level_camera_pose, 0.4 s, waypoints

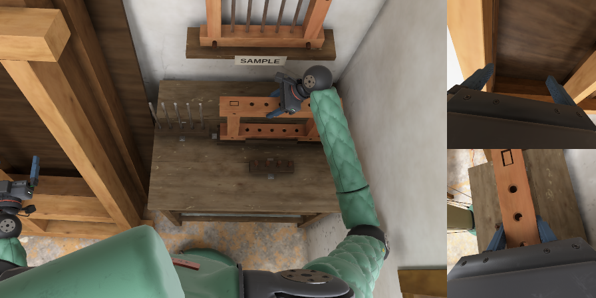R 164 1002 536, -57 82 1, 1 0 100, 56. L -646 966 322, -10 7 99, -100 -1 -10, 110. Base. Camera 1271, 0 94 35, 100 0 0
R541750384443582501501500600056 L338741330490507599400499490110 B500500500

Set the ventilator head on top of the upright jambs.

R541751384443582501501500600082 L338742330490507599400500490110
